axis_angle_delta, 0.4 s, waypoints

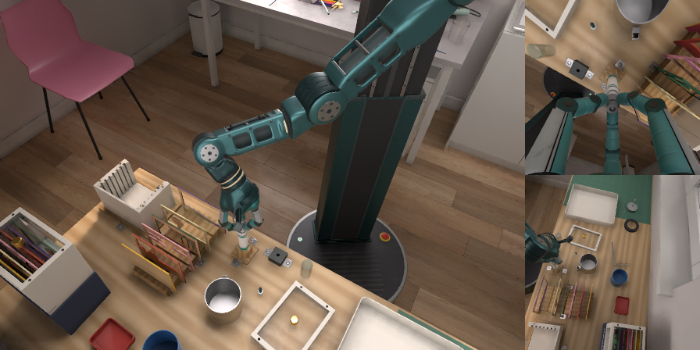R 274 -424 149, 0 0 -100, -51 -86 0, 16, tips 0 -16 151, 14 8 152, -14 8 152. Base. Camera 815 -384 959, -65 2 -76, 3 100 0

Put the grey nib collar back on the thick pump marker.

position: 0.0 0.0 -0.4; rotation: 0.01 -0.01 -1.00 7.6; gripper: 0.0; thumb: 0.0 1.2 -0.6; index: -1.5 -0.9 -0.9; middle: 1.5 -0.9 -0.9
base: 0.1 0.0 0.0
